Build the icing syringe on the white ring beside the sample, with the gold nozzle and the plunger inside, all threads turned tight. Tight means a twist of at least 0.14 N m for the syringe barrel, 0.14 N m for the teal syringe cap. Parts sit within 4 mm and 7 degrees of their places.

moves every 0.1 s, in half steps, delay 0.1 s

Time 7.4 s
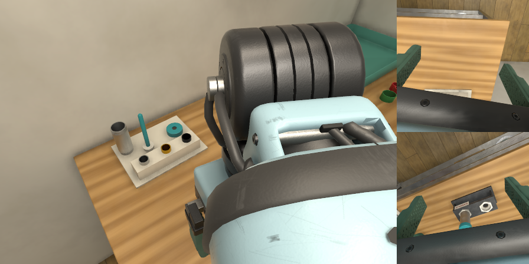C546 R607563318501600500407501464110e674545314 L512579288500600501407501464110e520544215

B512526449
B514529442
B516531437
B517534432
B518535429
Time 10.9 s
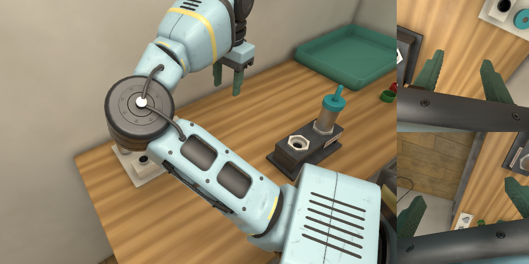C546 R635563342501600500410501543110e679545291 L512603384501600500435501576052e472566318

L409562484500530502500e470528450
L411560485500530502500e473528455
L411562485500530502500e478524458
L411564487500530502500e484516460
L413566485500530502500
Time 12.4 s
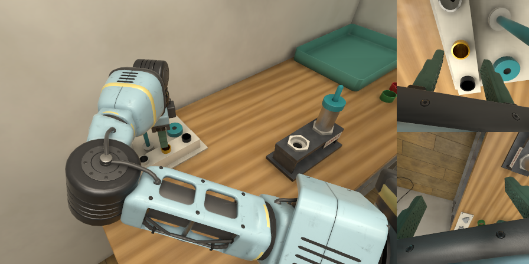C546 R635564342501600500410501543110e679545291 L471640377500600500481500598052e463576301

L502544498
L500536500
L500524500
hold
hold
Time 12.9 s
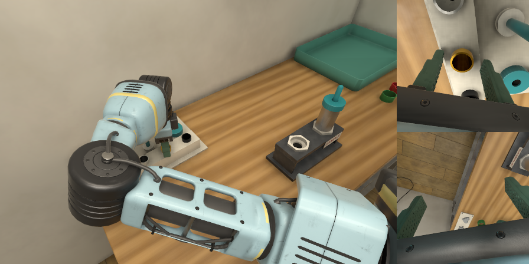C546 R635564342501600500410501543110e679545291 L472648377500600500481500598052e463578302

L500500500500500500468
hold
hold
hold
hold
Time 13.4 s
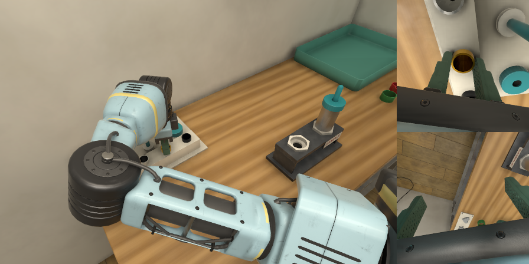C546 R635564342501600500410501543110e679545291 L472648377500600500481500598030e463578302

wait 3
L502470500500496500500
L502440498500492500500
L502430498500486500500
L509438498500482500500
L535456499500480500500
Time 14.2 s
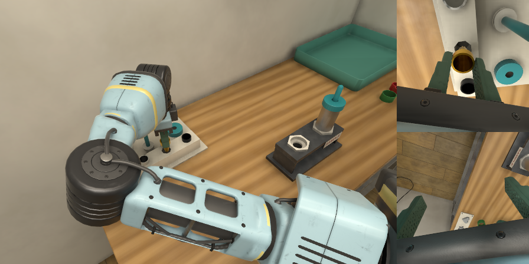C546 R635564342501600500410501543110e679545291 L472636377500600500473500596030e464575300

L566472498500480500500
L591484497500480500500
L603486498500480500500
L607488497500482500500
L609490497500482500500
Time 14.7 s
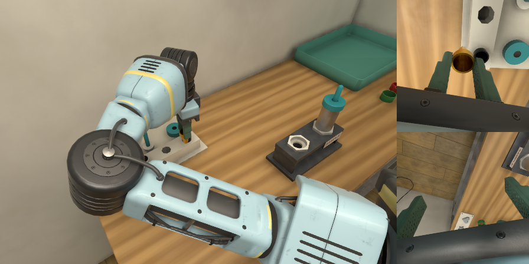C546 R635564342501600500410501543110e679545291 L496629376499600500454500589030e466572305

L609490497500480498500e505518550
L607492497500480498500e506526559
L597494497500482498500
L589494497500484500500
L582494498500484498500e523500554
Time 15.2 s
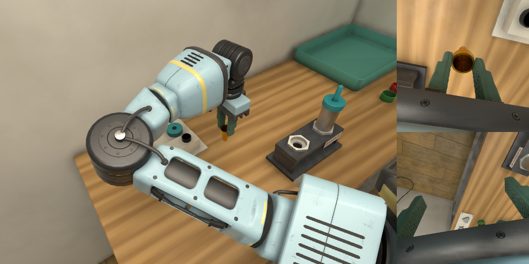C546 R635564342501600500410501543110e679545291 L523627374499600500440500580029e468578321

L576494500500486498500e535454536
L574492500502488498500e545428526
L580492499502488498500e550434532
L595492498502484498500e565432539
L607492499500482498500
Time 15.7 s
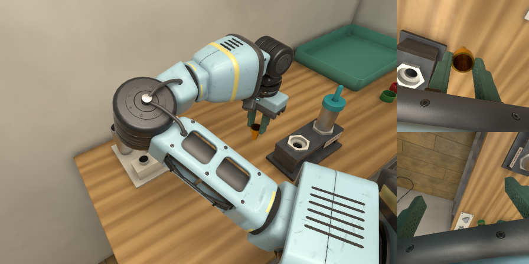C546 R635563342501600500410501543110e679545291 L542626373499600500431500572029e481563330

L613492498500482498500
L605494497500482498500
L589494497500484498500
L562496499500490498500e551478521
L531496501e520496513
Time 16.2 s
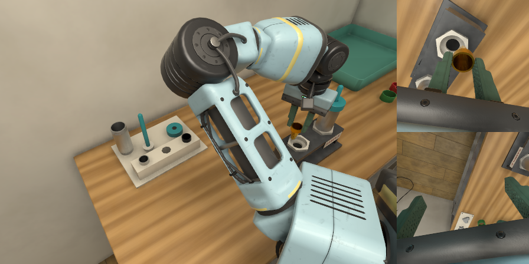C546 R635564342501600500410501543110e679545291 L567625372499600499420500561029e502549339

hold
hold
hold
L496524499
L493548496
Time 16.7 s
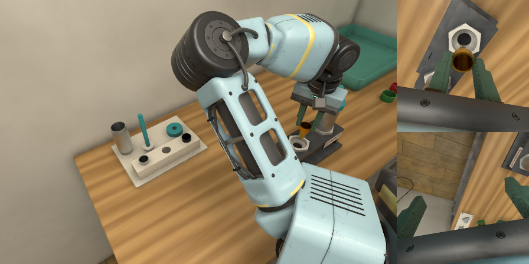C546 R635564342501600500410501543110e679545291 L570625372500600500420500560029e503549340

L495554497
L497550497
L500538500
L500528500
L500516500
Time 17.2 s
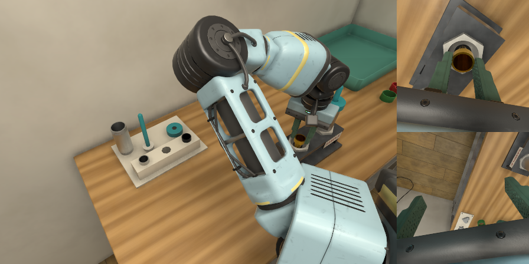C546 R635564342501600500410501543110e679545291 L569637371500600500420500560029e503552344

L500510500502498500514
hold
L500500500500500500500
hold
hold
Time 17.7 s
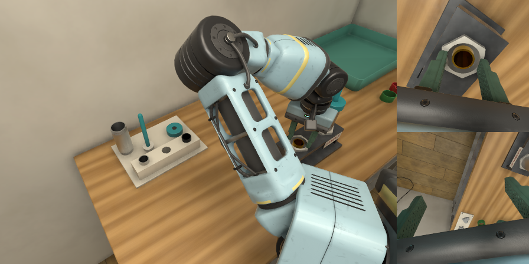C546 R635564342501600500410501543110e679545291 L569639371500600500420500560043e504553344

hold
L494484501500492500500
L483470502500484500525
L456460505500478500500
L427458506500472500500
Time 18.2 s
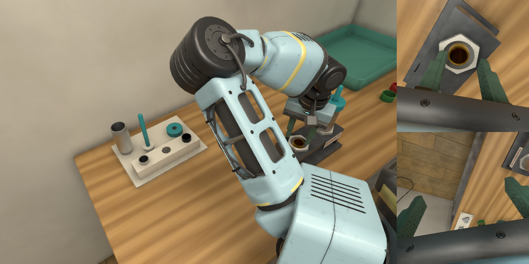C546 R635564342501600500410501543110e679545291 L564634372500600500414500551057e499552340

L408460508500468500500
L400462509500468500500
L395462510500468500500e428536443
L395464510500468500500
L394464509500468502500
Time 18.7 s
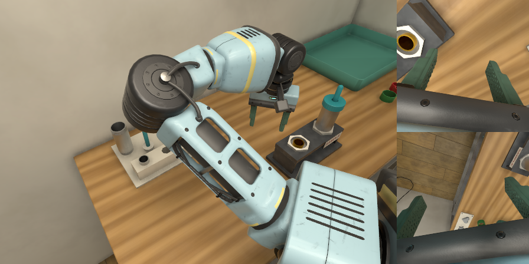C546 R635564342501600500410501543110e679545291 L536622375501600500402501521068e479562325

L394468509500468502500
L394470509500468502500e468518448
L392470509500468502500e479504448
L392470509500466502500e486496452
L389474510500466502500e491492457
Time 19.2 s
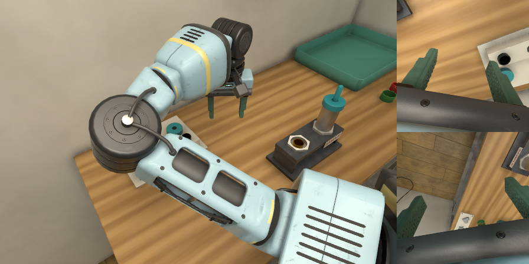C546 R635564342501600500410501543110e679545291 L511615378501600500400501495068e470567312

L389478510500468502500
L391478511500468502500
L391480511500468502500
L391484511500468502500
L392490509500468502500
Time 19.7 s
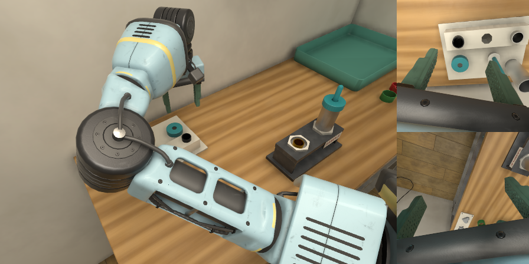C546 R635564342501600500410501543110e679545291 L479609382501600500407501463068e469566306

L389494510500468502500
L391500511502468502500
L391508511502468502500
L395522512500470500500
L399536511500468500500
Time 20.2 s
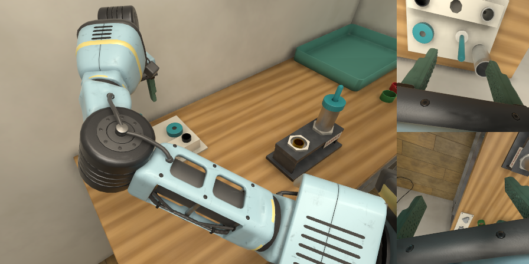C546 R635564342501600500410501543110e679545291 L452611384501600500420501440068e468569310

L412556509500468502500
L428572509500470502500
L456574507500474502500
L479562504500480502500
L493536503502490502500
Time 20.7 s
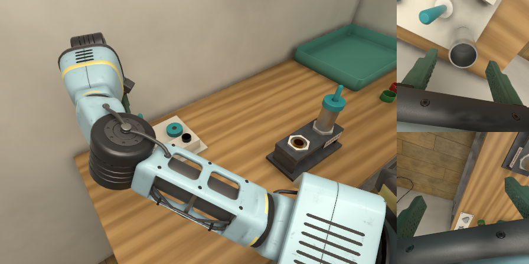C546 R635564342501600500410501543110e679545291 L436629386500600500438500421068e466577315

hold
L500500500
hold
hold
L500504500
L500508500
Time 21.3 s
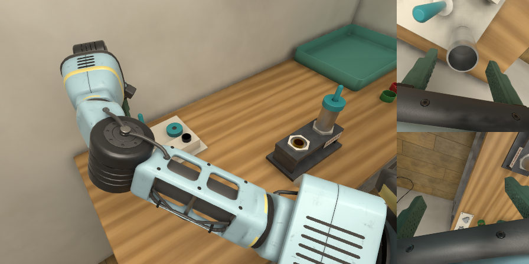C546 R635564342501600500410501543110e679545291 L436629386500600500439500421068e466578315

L500512502
L500512502
L498510502
L498510502
L500510500
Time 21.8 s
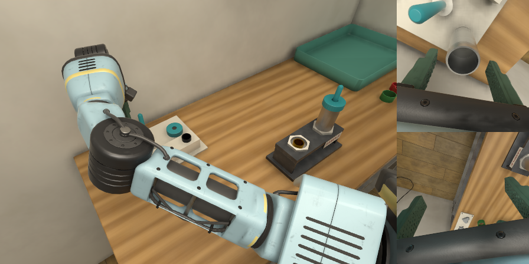C546 R635564342501600500410501543110e679545291 L436632387500600500439500421068e466579315

L500512500
L500510500
L500510500
L500510500
L500510500
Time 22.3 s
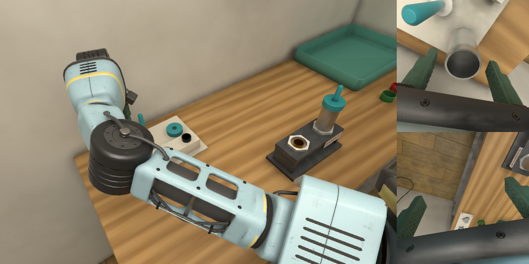C546 R635564342501600500410501543110e679545291 L436635387500600500439500421068e466580315

L500510500
L500510500
L500510500
L500510500
L500512500
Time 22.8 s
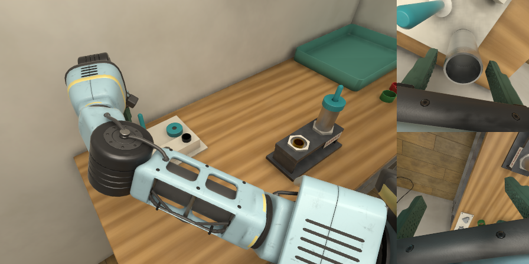C546 R635564342501600500410501543110e679545291 L436638387500600500438500421068e465580315

L500512500
L500510502
L500508500
L500506500
hold
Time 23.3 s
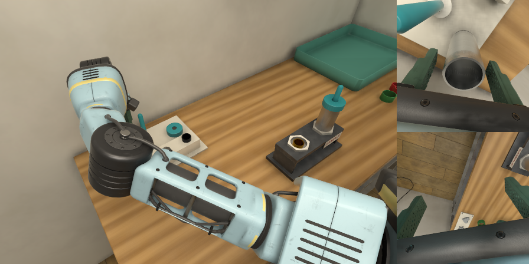C546 R635564342501600500410501543110e679545291 L436640387500600500438500421068e465581315

L500500500500500500468
hold
hold
hold
hold
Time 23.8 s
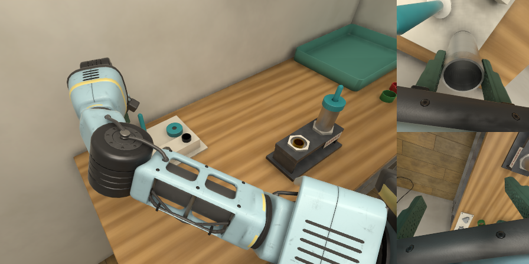C546 R635564342501600500410501543110e679545291 L436641387500600500438500421047e465581315

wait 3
L500474498500498500500e504486501
L503448495500496500500
L518436475500494500500
L537440455500494500500
L556444441500494500500
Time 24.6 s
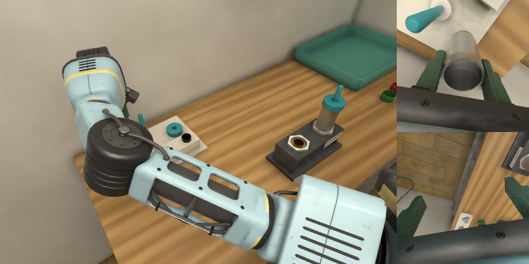C546 R635564342501600499410501543110e679545291 L441627380500600500442500419047e466573309

L571456436500494500500
L583466438498494500500
L590470444498494500500
L596474456500492498500
L600478463500492498500
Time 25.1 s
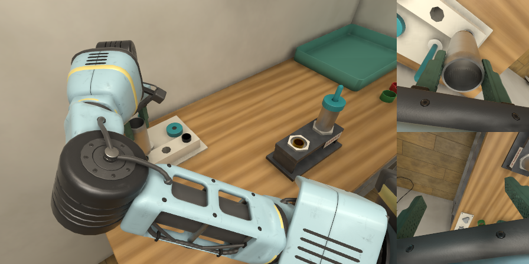C546 R635564342501600499410501543110e679545291 L462620367499600500447500415047e469562289

L604482472500494498500e506492471
L607484480500494500500e499504485
L607486489500494500500e491516504
L610486495500494498500e494508517
L610488502500494498500e501494531
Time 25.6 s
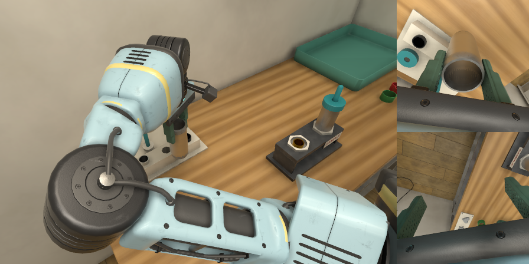C546 R635564342501600500410501543110e679545291 L490615361499600501452500412047e470561286

L609490506500492500500
L610492510500494500500
L612492514500494498500
L611494518500494498500
L610494522500494498500
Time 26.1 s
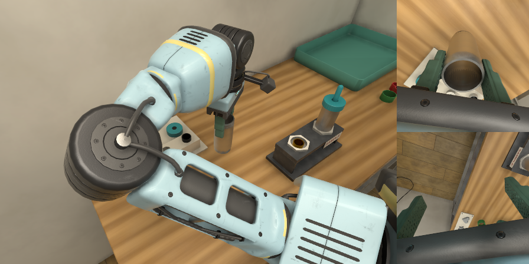C546 R635564342501600500410501543110e679545291 L519613363499600500457500410047e475555300

L610496522500494498500
L610496522500494498500
L609496524500492498500e557470574
L609496524500492498500e555484578
L610498522500494498500e556492582
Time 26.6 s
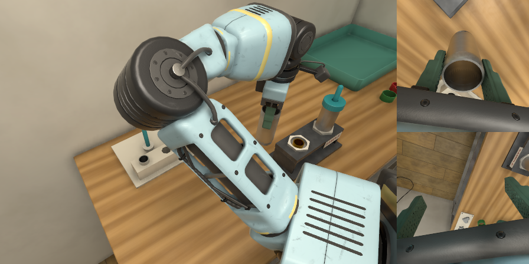C546 R635564342501600500410501543110e679545291 L548612368499600500464499407047e489546320

L608498520502494498500e556498580
L593498514e549506568
L570500507501496496500e536512551
L538500502e518510529
L514498503
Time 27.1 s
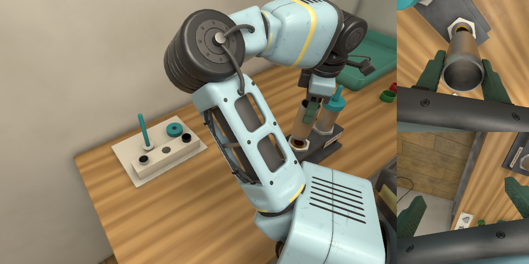C546 R635564342501600500410501543110e679545291 L569612371500600500467500405047e501546335

hold
hold
L500518500
L500534500
L500538502
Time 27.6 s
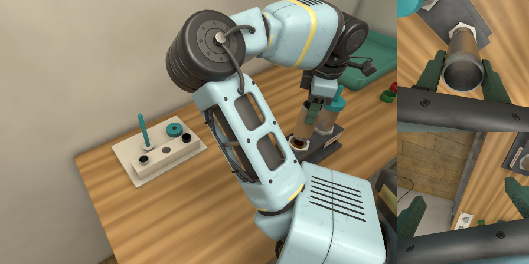C546 R635564342501600500410501543110e679545291 L569616371500600500467500405047e501547336

L500530502
L500522500
L500514500
L500510500
L500508500500508500500
